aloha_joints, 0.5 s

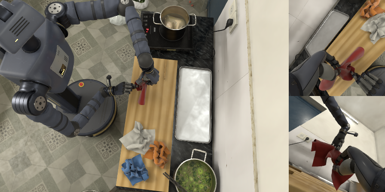R joints 14 13 -74 83 -107 -72 118, 474 36 840, 97 14 -17, 17 0 98, 0, tips 15 39 124, 16 55 125, 7 44 67, -10 41 59, -22 40 54. L joints 89 23 -93 89 79 -79 56, 534 44 931, -41 8 -91, -89 19 42, 0, tips 15 -41 123, 20 -55 125, 4 -57 124, -13 -52 122, -28 -54 109. Torso joints 681. Base. Camera 577 -389 2007, -4 30 -95, 99 14 1
[1.550, 0.405, -1.630, 1.559, 1.378, -1.378, 0.971, 0.00, 0.015, -0.041, 0.123, 0.020, -0.055, 0.125, 0.004, -0.057, 0.124, -0.013, -0.052, 0.122, -0.028, -0.054, 0.109, 0.248, 0.227, -1.285, 1.454, -1.871, -1.264, 2.067, 0.00, 0.015, 0.039, 0.124, 0.016, 0.055, 0.125, 0.007, 0.044, 0.067, -0.010, 0.041, 0.059, -0.022, 0.040, 0.054, 0.681, 0.000, 0.000, 0.000]

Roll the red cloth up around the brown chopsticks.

[1.550, 0.405, -1.630, 1.559, 1.378, -1.378, 0.971, 0.00, 0.016, -0.046, 0.121, 0.020, -0.051, 0.123, 0.004, -0.055, 0.124, -0.013, -0.052, 0.122, -0.028, -0.054, 0.109, 0.248, 0.227, -1.285, 1.454, -1.871, -1.264, 2.067, 0.12, 0.015, 0.029, 0.124, 0.015, 0.065, 0.125, 0.007, 0.044, 0.073, -0.010, 0.040, 0.065, -0.021, 0.040, 0.058, 0.681, 0.000, 0.000, 0.000]
